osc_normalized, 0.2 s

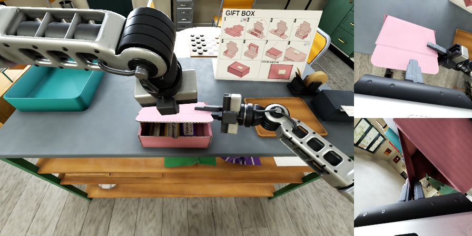R 442 -69 969, 28 94 -19, -53 -1 -85, 8. L 375 5 1057, 34 -14 -93, -2 -99 14, 0. Base. Head 0 52. Camera 115 0 1346, 62 0 -78, 0 -100 0

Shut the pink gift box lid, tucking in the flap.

[0.000, 0.000, 0.000, 0.000, 0.000, 0.000, 0.99, 0.011, -0.270, -0.059, 0.181, -0.097, 0.040, 1.00, 0.000, 0.000, 0.000, 0.000, 0.000]
